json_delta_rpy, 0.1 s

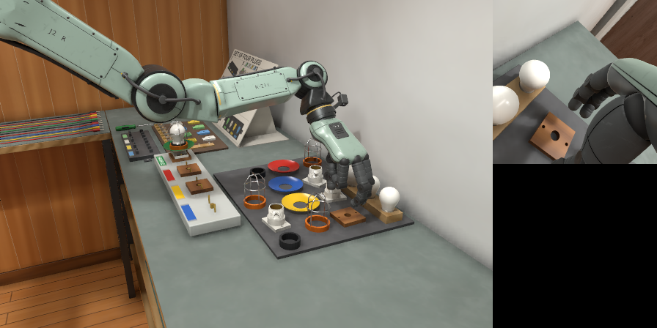R 774 39 76, 0 0 -100, 33 -94 0, 70, tips 20 12 149, 31 100 150, 9 101 149, -13 48 79. Base. Camera 419 -762 512, 15 91 -39, 98 -17 -3

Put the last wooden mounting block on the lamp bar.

{"arm": {"position": {"x": 1.5, "y": -1.9, "z": -10.0}, "rotation": {"roll": 0.3, "pitch": 0.1, "yaw": -1.2}}}
